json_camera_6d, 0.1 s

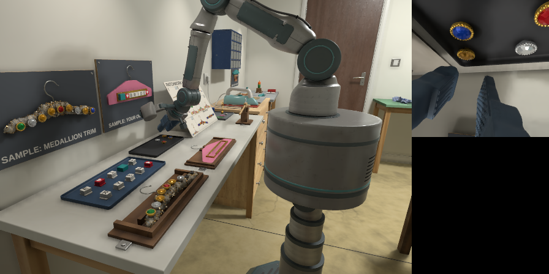R -214 -42 1167, -58 49 65, -72 5 -69, 26. Base. Camera 350, 0 -96 -29
{"arm": {"position": [-0.214, -0.042, 1.167], "rotation": [0.374, 0.868, -0.327, -0.724, 0.054, -0.687], "gripper": 0.026}, "base": [0.000, 0.000, 0.000]}

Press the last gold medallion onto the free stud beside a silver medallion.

{"arm": {"position": [-0.213, -0.034, 1.187], "rotation": [0.350, 0.872, -0.343, -0.753, 0.045, -0.656], "gripper": 0.026}, "base": [0.000, 0.000, 0.000]}
